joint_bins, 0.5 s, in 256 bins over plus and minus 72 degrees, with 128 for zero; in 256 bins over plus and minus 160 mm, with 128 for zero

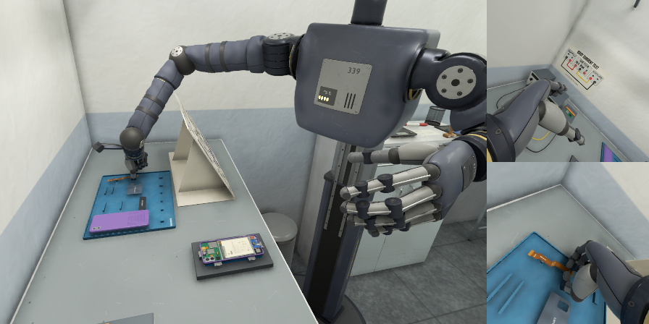R joints 74 68 -119 79 -117 73 -36, 388 -601 5, 0 0 -100, -46 -89 0, 2, tips 18 33 107, 18 56 108, 7 43 69, -10 41 61, -21 40 55. L joints 3 44 13 139 58 -57 83, 471 201 385, 35 -88 -32, -93 -37 -1, 96, tips 15 12 123, 21 -106 124, 4 -106 125, -13 -107 122, -28 -104 102. Torso joints 813. Base. Camera 805 311 555, -67 -60 -45, -69 73 5

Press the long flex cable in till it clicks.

128 128 128 128 128 128 128 14 128 127 128 127 133 128 128 128 131 128 128 130 128 128 129 128 128 128 128 128 128 128 255 128 128 128 128 128 128 128 128 128 128 128 128 128 128 128 128 128 128 128
